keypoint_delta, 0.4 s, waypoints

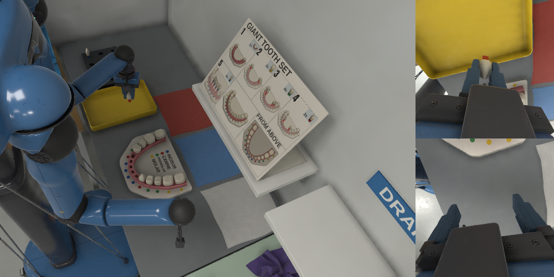R -2 1114 466, -12 93 34, 94 0 33, 94. L -219 1130 1006, 0 100 1, 100 0 -3, 21. Base. Camera 1252, 9 81 58, 99 -10 0

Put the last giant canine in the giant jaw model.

R500500500 L526502350479500494521500500 B500500500
